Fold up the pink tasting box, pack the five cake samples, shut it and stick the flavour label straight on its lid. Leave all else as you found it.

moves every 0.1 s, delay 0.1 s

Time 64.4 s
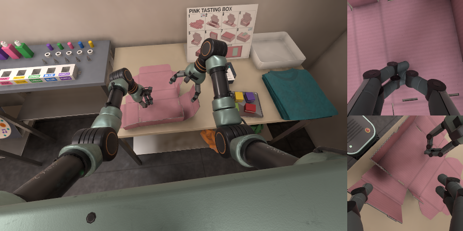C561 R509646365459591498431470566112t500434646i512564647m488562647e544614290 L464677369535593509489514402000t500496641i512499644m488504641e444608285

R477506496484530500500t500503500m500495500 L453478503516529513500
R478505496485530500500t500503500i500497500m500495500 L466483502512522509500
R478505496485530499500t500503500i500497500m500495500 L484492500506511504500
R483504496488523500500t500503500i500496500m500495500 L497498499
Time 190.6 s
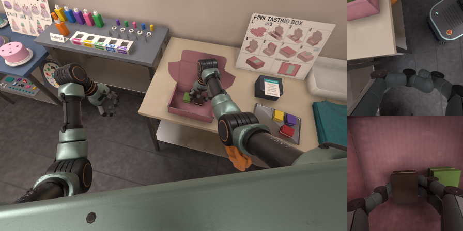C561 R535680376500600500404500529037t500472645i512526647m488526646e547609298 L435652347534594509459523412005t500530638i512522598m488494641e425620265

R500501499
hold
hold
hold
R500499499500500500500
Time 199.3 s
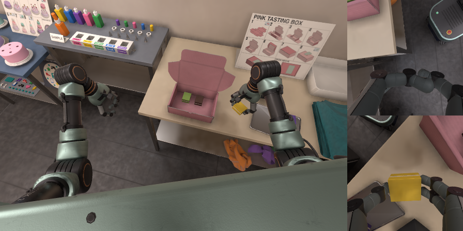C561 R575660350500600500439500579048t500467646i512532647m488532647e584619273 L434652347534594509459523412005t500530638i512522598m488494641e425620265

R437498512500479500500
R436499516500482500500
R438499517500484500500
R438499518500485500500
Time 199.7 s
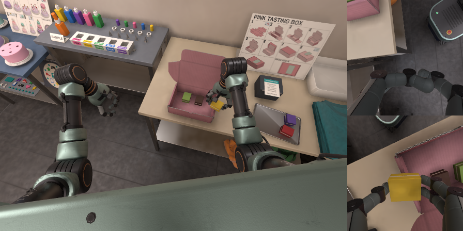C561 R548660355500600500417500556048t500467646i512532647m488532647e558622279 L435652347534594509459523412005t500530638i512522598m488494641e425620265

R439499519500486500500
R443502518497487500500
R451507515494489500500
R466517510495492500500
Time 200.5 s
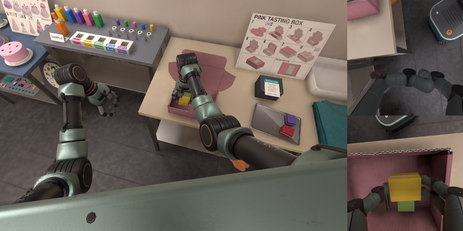C561 R513671367502600492404504529048t500467646i512532647m488532647e533608294 L435652346534594509459523412005t500530638i512522598m488494641e426620265

R501520499
R501510499
R501502499
hold
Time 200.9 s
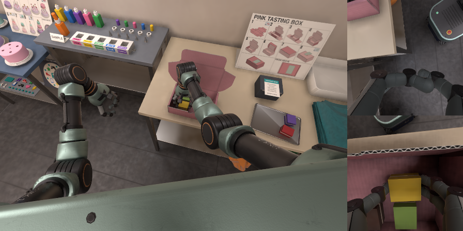C561 R513680367501600493404503529048t500467646i512532647m488532647e534607295 L435652346534594509459523412005t500530638i512522598m488494641e425620265

hold
Rt500505499i500496499m500496499
Rt500499500i500499500m500499500
Rt500498500i500502500m500502500
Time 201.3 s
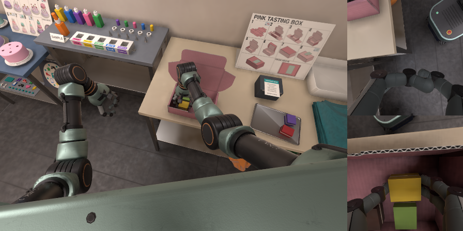C561 R513680367501600493404503529048t500467646i512532647m488532647e534607295 L435652347534594509459523412005t500530638i512522598m488494641e425620265

Rt500497500i500503500m500503500
Rt500497500i500504500m500505500
Rt500496500i500505500m500505500
Rt500497500m500505500
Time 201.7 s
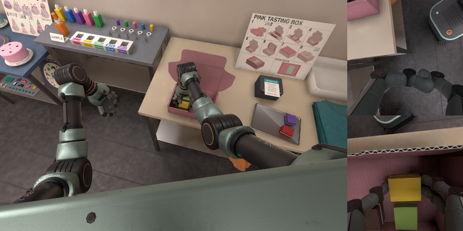C561 R513681366501600493404503529054t500464646i512535647m488535647e534607295 L435652347534594509459523412005t500530638i512522598m488494641e425620265

Ri500502500m500504500
R500490499502500500500m500503500
R500475499505500501500
R503463497506500501500m500500499
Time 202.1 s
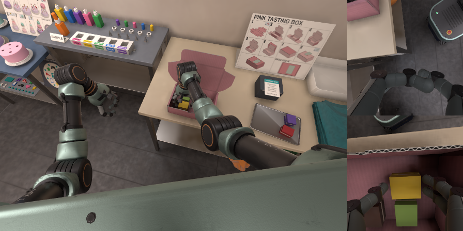C561 R513678367501600495404502530060t500461646i512538647m488539647e534608294 L435652346534594509459523412005t500530638i512522598m488494641e425620265

R509457495504500500500m500499500
R521463492m500498500
R538476487
R553490482
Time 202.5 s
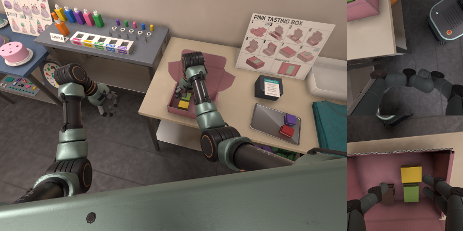C561 R519662365500600500404500530060t500461646i512538647m488538646e534613288 L435652347534594509459523412005t500530638i512522598m488494641e426620266

R560496480
R560498480
R562498480
R561498481
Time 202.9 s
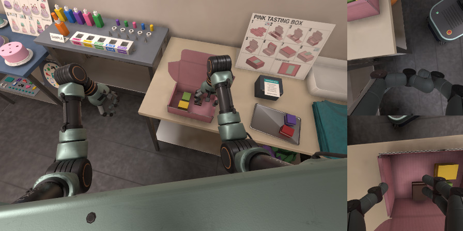C561 R542661357500600500404500530059t500461646i512538647m488538647e549621281 L435652347534594509459523412005t500530638i512522598m488494641e425620265

R562498482500499500500
R561498485
R563499488
R563499491
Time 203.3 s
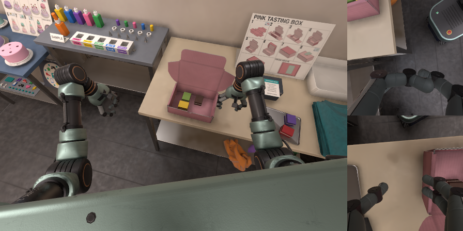C561 R568660350500600500404500529059t500461646i512538647m488537647e575622274 L435652347534594509459523412005t500530638i512522598m488494641e425620266

R563499493
R563499495
R564499495
R562499495
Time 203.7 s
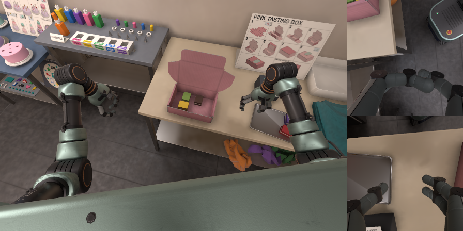C561 R595660348500600500404500529059t500461646i512538647m488537647e599613269 L434652347534594509459523412005t500530638i512522598m488494641e425620266

R563499495
R561499495
R562498496
R562498496
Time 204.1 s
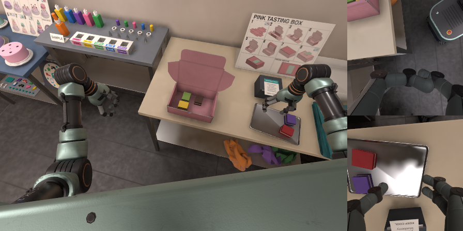C561 R621660346500600500404500529059t500461646i512538647m488537647e614601267 L434652347534594509459523412005t500530638i512522598m488494641e425620266

R561499496500499499500
R554503495
R540509496
R524511497
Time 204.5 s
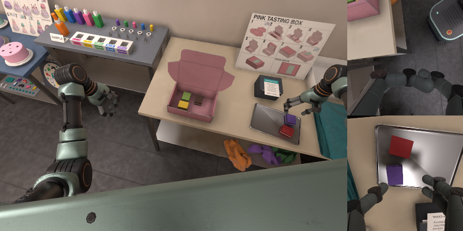C561 R646662345499600500404500528059t500461646i512538647m488537647e619593270 L434652347534594509459523412005t500530638i512522598m488494641e425620266

R508506498
hold
hold
hold
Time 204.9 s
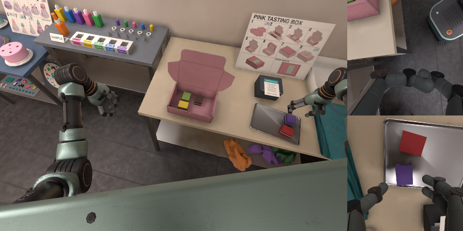C561 R650664344500600500404500528059t500461646i512538647m488537647e618593272 L434652347534594509459523412005t500530638i512522598m488494641e425620265

hold
R500512499t500502500i500498500m500498500
R501524499t500506499i500495499m500496500
R501528499500501501500t500502500i500498500m500499500
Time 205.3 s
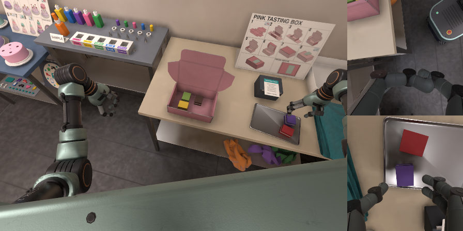C561 R650668344500600500404500528058t500462646i512537647m488537647e617594273 L434652347534594509459523412005t500530638i512522598m488494641e425620266

R500525500t500505499i500496499m500496499
R499522499t500499500i500501500m500501500
R499518498m500501500
R499509498
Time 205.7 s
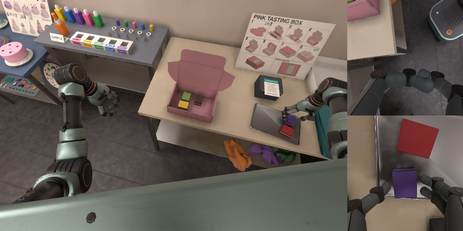C561 R650679344499600499404499529052t500465645i512534646m488534646e612597278 L434652347534594509459523412005t500530638i512522598m488494641e425620265

R499502499
Rt500499500
hold
Rt500504500i500496500m500496500
Ri500495500m500495500
Rt500505500
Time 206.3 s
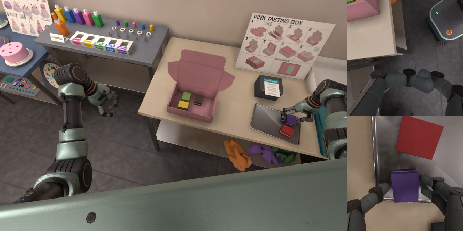C561 R650680344499600500404500529054t500464645i512535646m488535646e610597280 L434652347534594509459523412005t500530638i512522598m488494641e425620266

Rt500505500i500495500m500495500
Rt500505500i500495500m500495500
Rt500505500i500495500m500495500
Rt500505500i500495500m500495500
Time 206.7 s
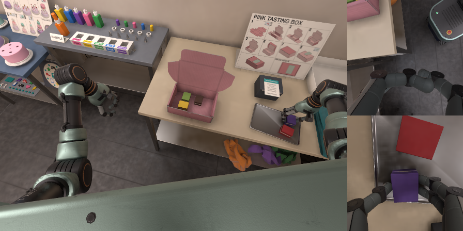C561 R650680344499600500404500529042t500470645i512529646m488529646e610597280 L434652347534594509459523412005t500530638i512522598m488494641e425620266

Rt500501500i500499500m500499500
Rt500504499i500497499m500497499
Rt500507498i500494499m500495499
Rt500509497i500493498m500494498
Rt500509497i500493498m500493498
Rt500509498
Rm500493499
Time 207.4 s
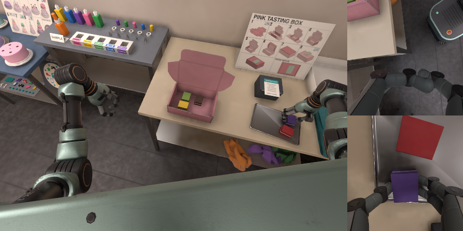C561 R651680344499600500404500529038t500472645i512527646m488527646e610597280 L434652347534594509459523412005t500530638i512522598m488494641e425620266

hold
R499495498
R500478499
R499459499
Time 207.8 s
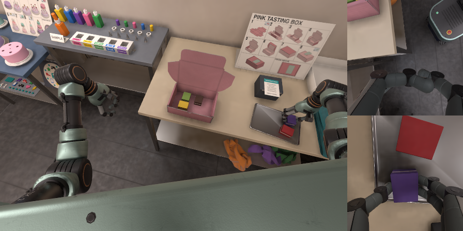C561 R650680344499600500404500529038t500472645i512527646m488527647e611597280 L434652347534594509459523412005t500530638i512522598m488494641e425620265

R492454499
R481460499
R465474500500500500500
R451484501
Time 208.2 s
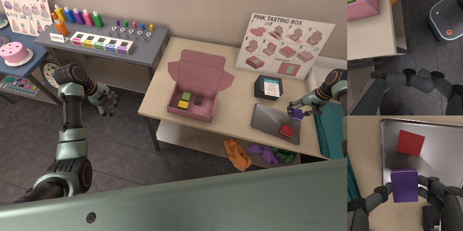C561 R647664345500600500404500529038t500472645i512527646m488527647e618594271 L434652347534594509459523412005t500530638i512522598m488494641e425620266

R441494502
R436497503
R436498502
R435498502
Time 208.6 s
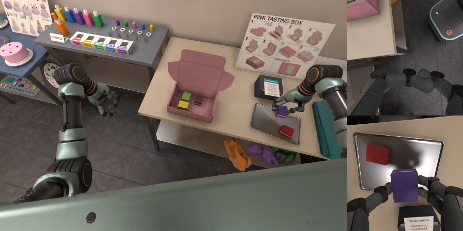C561 R625661346501600500404501529038t500472645i512527646m488527647e616598267 L434652347534594509459523412005t500530638i512522598m488494641e425620266

R436498502
R435498503500501501500
R435498503
R434499503
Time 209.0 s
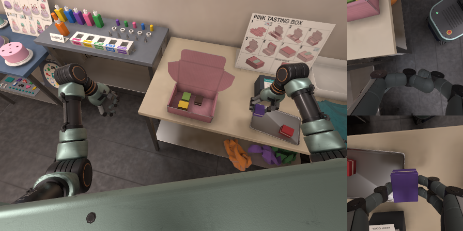C561 R598660347500600500404500529038t500472645i512527646m488527647e604610268 L434652347534594509459523412005t500530638i512522598m488494641e425620266

R436499504
R435499506
R437498509
R437498511
